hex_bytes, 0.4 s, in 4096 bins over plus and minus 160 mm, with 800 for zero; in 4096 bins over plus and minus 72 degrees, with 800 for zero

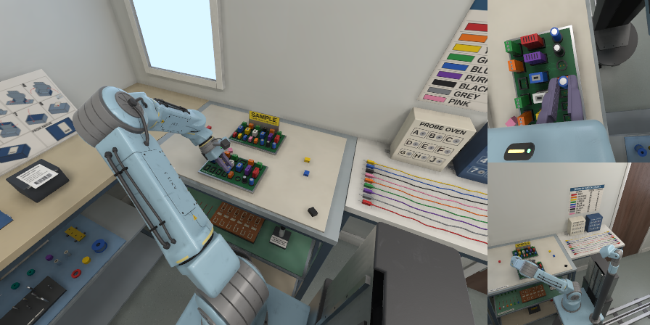R -63 547 560, 58 76 -30, -43 -3 -90, 14. Base. Head -63 43. Camera 627, 0 68 73, 100 0 0

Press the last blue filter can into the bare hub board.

8637BC94A80F95C82FFFF800800800800800
